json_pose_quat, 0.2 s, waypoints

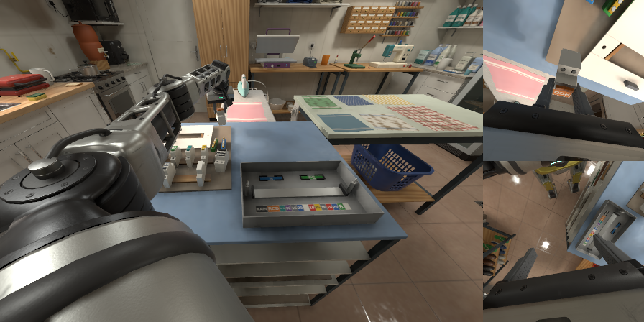R 279 -42 443, 0 0 -100, 0 100 0, 110. L 524 694 126, 21 42 -88, -89 45 -1, 35. Base. Head 48 39. Camera 97 64 425, 52 58 -63, 74 -67 0
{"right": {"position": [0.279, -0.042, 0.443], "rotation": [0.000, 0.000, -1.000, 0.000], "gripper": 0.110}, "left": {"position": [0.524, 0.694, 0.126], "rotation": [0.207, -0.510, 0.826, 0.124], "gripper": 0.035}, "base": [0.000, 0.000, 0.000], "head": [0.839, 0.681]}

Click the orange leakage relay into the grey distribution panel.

{"left": {"position": [0.522, 0.681, 0.158], "rotation": [0.206, -0.505, 0.828, 0.127], "gripper": 0.024}, "head": [0.839, 0.680]}
